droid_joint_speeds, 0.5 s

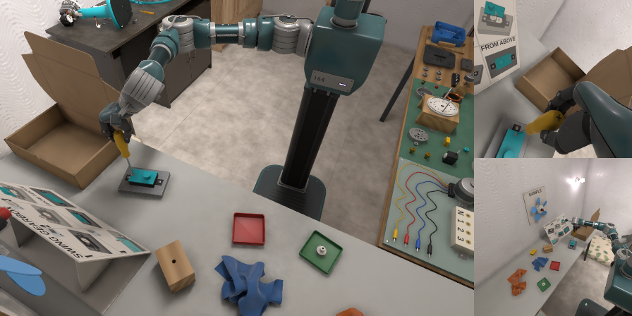R joints 87 69 -82 85 -128 102 -83, 537 -511 999, 0 0 -100, 7 -100 0, 19, tips 16 27 125, 25 63 125, 5 60 125, -10 43 55, -22 41 50. Torso joints 671. Base. Camera 1000 -4 1645, -62 -20 -76, -36 93 5

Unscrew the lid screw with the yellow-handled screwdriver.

[-0.01, -0.19, 0.04, -0.29, 0.06, 0.33, 0.46, 0.96, -0.003, 0.000, -0.001, 0.000, 0.000, 0.000, 0.000, 0.000, 0.000, 0.000, 0.000, 0.000, 0.000, 0.000, 0.000, 0.000, 0.000, 0.000, 0.000]
